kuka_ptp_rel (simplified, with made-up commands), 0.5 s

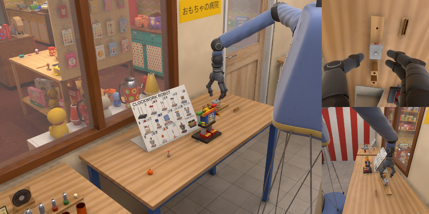R joints 96 70 -123 99 -62 -2 -44, 642 -603 121, 1 0 -100, -95 31 -1, 60, tips 0 -42 177, 15 40 178, -15 40 178. Torso joints 886. Base. Camera 20 1373 1000, 43 -80 -42, -89 -46 -5

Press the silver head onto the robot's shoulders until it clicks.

PTP_REL {A1 -4.01, A2 -1.72, A3 -0.17, A4 -2.34, A5 3.35, A6 -0.63, A7 -0.44}
GRIP(60.0)
